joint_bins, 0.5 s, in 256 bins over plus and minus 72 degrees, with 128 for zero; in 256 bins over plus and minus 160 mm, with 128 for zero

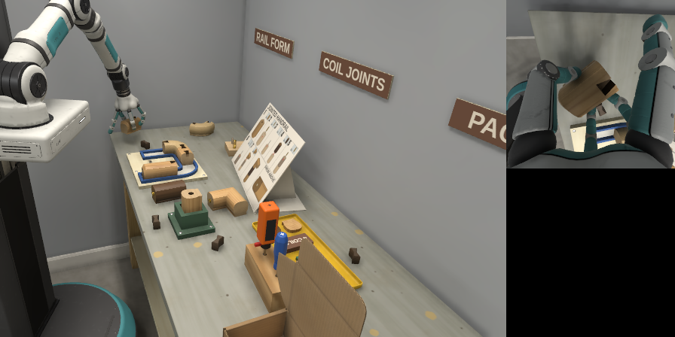R joints -81 53 87 -10 27 120, 184 645 865, 11 21 -97, 85 -52 -1, 56, tips 0 -37 146, 101 -33 139, 20 29 146, -20 29 146, -101 -33 139. Torso joints 744. Base. Camera 639 -1047 1520, 6 89 -45, 100 -3 7

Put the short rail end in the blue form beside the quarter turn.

144 101 167 114 113 165 66 128 128 128 121 130 132 129 127 128 127 127 127 129 128 129 128 128 128 128
